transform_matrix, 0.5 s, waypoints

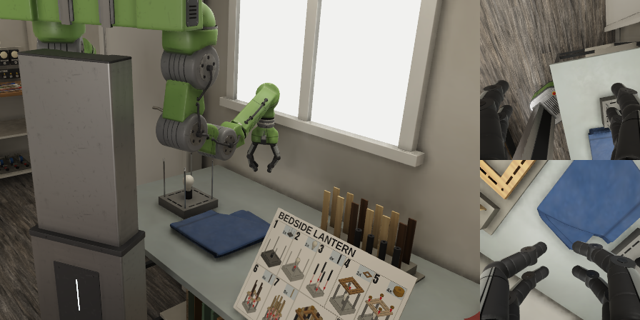R 490 -287 240, 0 1 -100, -25 97 1, 32, tips 18 -24 147, 18 24 146, -18 24 146, -18 -24 147. L 470 422 339, 0 -1 -100, 75 -66 0, 126, tips 18 74 147, 18 -74 147, -18 -74 147, -18 74 147. Base. Camera -1012 -714 826, 89 30 -34, 34 -94 4
right matrix: -0.967 -0.254 0.001 0.490 -0.254 0.967 0.011 -0.287 -0.004 0.010 -1.000 0.240; gripper: 0.032; thumb: 0.018 -0.024 0.147; index: 0.018 0.024 0.146; middle: -0.018 0.024 0.146; ring: -0.018 -0.024 0.147
left matrix: 0.659 0.752 -0.002 0.470 0.752 -0.659 -0.007 0.422 -0.007 0.003 -1.000 0.339; gripper: 0.126; thumb: 0.018 0.074 0.147; index: 0.018 -0.074 0.147; middle: -0.018 -0.074 0.147; ring: -0.018 0.074 0.147
base: 0.000 0.000 0.000

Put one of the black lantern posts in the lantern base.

right matrix: -0.671 -0.742 0.007 0.422 -0.742 0.671 0.002 -0.449 -0.006 -0.003 -1.000 0.238; index: 0.018 0.024 0.147; ring: -0.018 -0.024 0.146
left matrix: 0.659 0.752 -0.002 0.470 0.752 -0.659 -0.007 0.422 -0.006 0.003 -1.000 0.339
